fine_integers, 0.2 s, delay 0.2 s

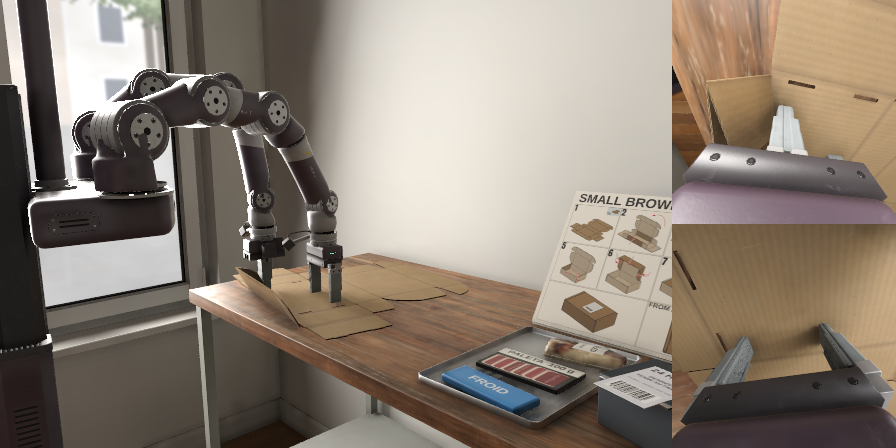R 517 -31 15, 0 0 -100, 2 100 0, 94. L 413 97 22, 0 0 -100, 100 -1 0, 0. Base. Camera -128 -1233 411, 49 86 -16, 87 -50 -3
51732,-3075,1484,291,31367,6,9365,41303,9734,2248,22350,22067,-82,0,0,0,0

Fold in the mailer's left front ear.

51418,-3200,397,265,31430,-3,9400,43737,14475,7590,22349,22088,-105,0,-6,-1,1
